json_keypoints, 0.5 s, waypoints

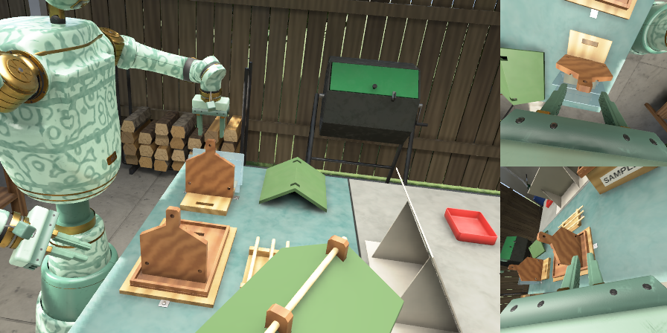R 266 -407 1054, 74 40 -54, 7 -84 -54, 15. L 398 202 1110, 0 13 -99, -100 0 0, 60. Base. Camera 672 -1056 1608, -10 90 -43, 99 14 6
{"right": {"points": [176.7, -454.8, 1118.4, 264.7, -392.1, 1063.5, 266.9, -421.1, 1044.8]}, "left": {"points": [397.7, 186.0, 1229.3, 357.7, 202.0, 1110.3, 438.0, 202.2, 1110.4]}, "base": [0.0, 0.0, 0.000]}

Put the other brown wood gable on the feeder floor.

{"right": {"points": [176.7, -454.0, 1119.1, 265.2, -397.5, 1060.2, 266.5, -414.3, 1049.4]}, "left": {"points": [396.2, 193.4, 1180.1, 355.8, 210.3, 1061.4, 436.1, 210.2, 1061.2]}, "base": [0.0, -0.2, 0.000]}
